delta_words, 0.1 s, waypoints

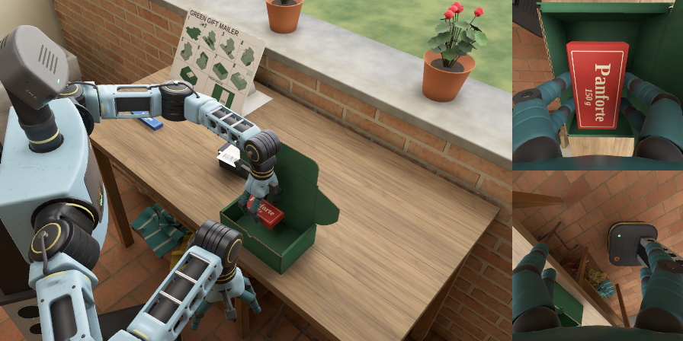R -71 864 490, -1 100 -1, -96 -1 -28, 112, tips 19 -66 131, 19 66 131, -19 66 131, -19 -66 131. L 8 929 829, -2 100 0, 68 1 73, 52, tips 19 33 130, 19 -34 131, -19 -34 131, -19 34 131. Base. Camera 1045, 0 69 72, 100 0 0

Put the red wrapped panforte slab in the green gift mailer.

R away 1 tipaway 0t500500500i500500500m500499500r500500500 L right 20 down 80 near 10 tipnear 1 cw 1 tipright 1 close 15t500480495i500534489m500533490r500468490 B500501499
